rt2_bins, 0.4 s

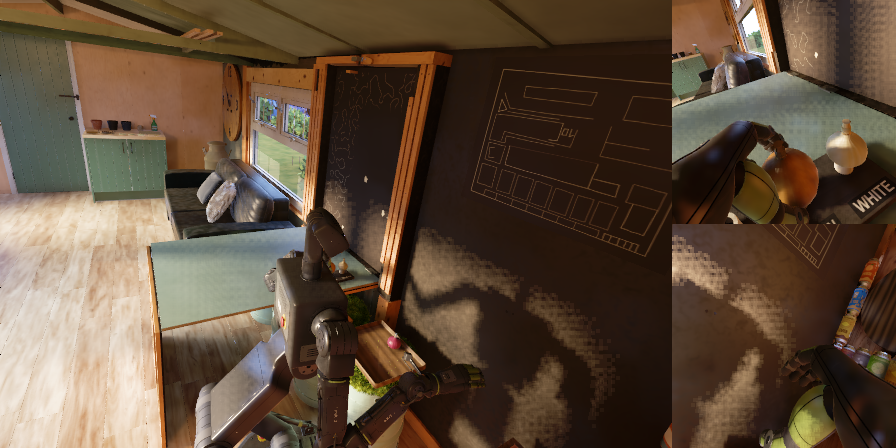R 488 -281 931, 77 7 -63, 63 -19 75, 70, tips 15 4 124, 21 89 125, 4 90 125, -12 90 122, -28 92 108. L 355 710 813, 44 20 -87, 5 -98 -21, 72, tips 14 -2 125, 24 -89 125, 6 -90 125, -10 -43 56, -22 -42 51. Base. Camera -279 -902 1761, 35 86 -37, 94 -33 11

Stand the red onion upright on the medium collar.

0 128 128 128 128 128 128 70 128 128 128 128 128 128 128 128 128 128 128 128 128 128 128 128 128 128 128 128 128 9 129 135 128 128 120 128 128 120 128 128 129 133 128 129 131 128 128 128
